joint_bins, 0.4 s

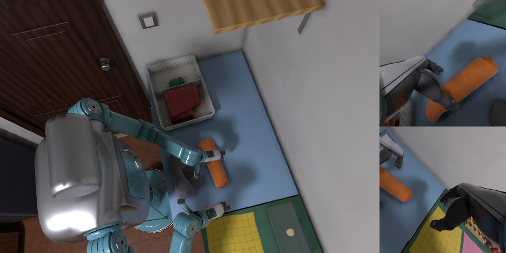R joints 18 51 -30 139 21 -85 52, 406 -237 993, 10 0 -99, 99 0 10, 56, tips 15 11 124, 21 82 125, 4 82 125. L joints 32 -2 -49 89 -9 -86 51, 480 -11 892, -1 1 -100, -100 -3 1, 95, tips 15 9 124, 21 -100 126, 4 -102 125. Torso joints 383. Base. Camera 363 -256 2044, 5 37 -93, 95 -32 -7

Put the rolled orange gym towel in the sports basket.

128 128 128 128 128 128 128 149 128 128 128 128 128 128 128 128 128 135 131 121 122 135 132 135 252 128 128 128 128 128 128 128 128 128 128 128 128 128
